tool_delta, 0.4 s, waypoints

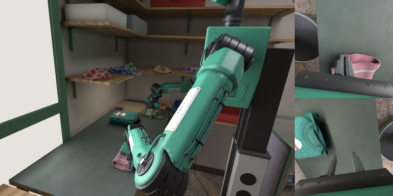R 28 455 1126, -25 96 12, 89 28 -37, 39. L -54 562 685, -10 99 11, -94 -13 32, 3. Base. Camera 1387, 1 28 96, 100 -5 0

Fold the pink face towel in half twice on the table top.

R500501499500500500500 L482506460497495533497 B500500500
